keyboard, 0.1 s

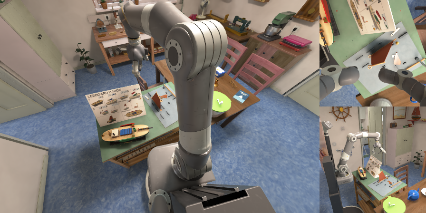R -131 429 577, -3 100 2, 10 -2 99, 27, tips 0 -32 157, 30 125 157, 0 19 160, -30 125 157. Camera 870, 0 82 58, 100 0 0

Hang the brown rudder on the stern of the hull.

> d17 w20 e1 x5
